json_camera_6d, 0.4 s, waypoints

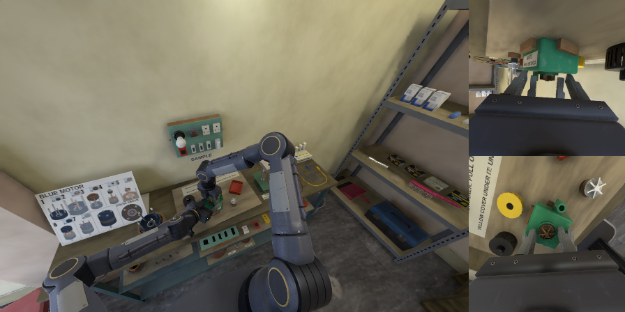R -118 227 807, 0 74 67, 86 34 -37, 43. L -123 239 803, 43 -19 88, -88 -32 36, 76. Base. Camera 1497, 0 -74 -67
{"right": {"position": [-0.118, 0.227, 0.807], "rotation": [0.502, -0.581, 0.641, 0.865, 0.335, -0.374], "gripper": 0.043}, "left": {"position": [-0.123, 0.239, 0.803], "rotation": [-0.220, 0.927, 0.304, -0.875, -0.325, 0.359], "gripper": 0.076}, "base": [0.000, 0.000, 0.000]}

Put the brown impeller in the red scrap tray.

{"right": {"position": [-0.118, 0.228, 0.808], "rotation": [0.501, -0.581, 0.642, 0.865, 0.335, -0.373], "gripper": 0.029}, "left": {"position": [-0.124, 0.250, 0.813], "rotation": [-0.236, 0.934, 0.268, -0.878, -0.323, 0.353], "gripper": 0.076}, "base": [0.000, 0.000, 0.000]}
